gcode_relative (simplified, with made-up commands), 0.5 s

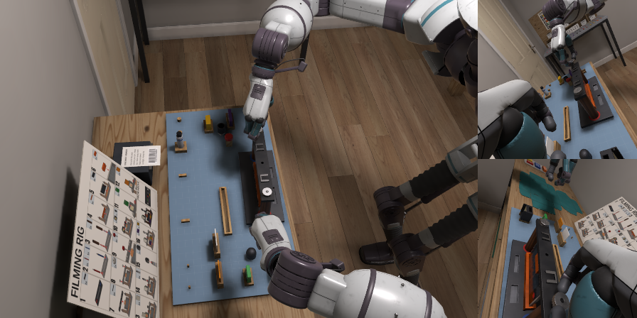R 644 -108 146, 0 0 -100, 50 86 0, 10, tips 24 36 133, 26 78 136, 9 55 85. L 688 287 189, 5 -20 -98, -21 96 -20, 18, tips 24 -31 133, 26 -85 135, 9 -54 93. Base. Camera 828 759 1167, -9 -60 -79, -99 13 1

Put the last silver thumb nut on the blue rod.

T1 G91 G1 X-0.1 Y-0.8 Z-11.5 A0.0 B0.0 C0.0 S6.4
T2 G91 G1 X0.0 Y0.0 Z0.0 A0.0 B0.0 C0.0 S18.7
